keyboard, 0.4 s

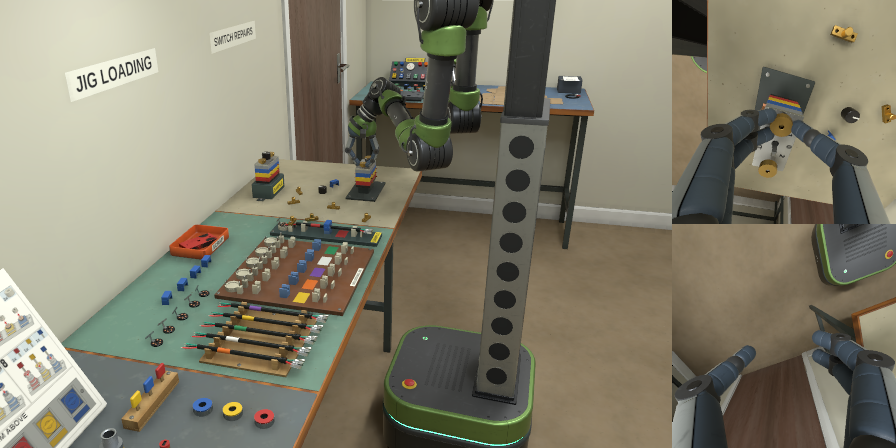R 421 565 2256, 0 100 0, -55 0 -84, 62, tips 0 -40 145, 12 39 146, -12 39 147. L 73 624 1859, 1 100 0, -99 1 10, 16, tips 0 16 145, 12 -17 147, -12 -17 146. Base. Camera 743, -1 41 91, 100 2 0

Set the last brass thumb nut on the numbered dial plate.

L> a1 z8 thumb 0 12 2 index 0 -11 2 middle 0 -10 1
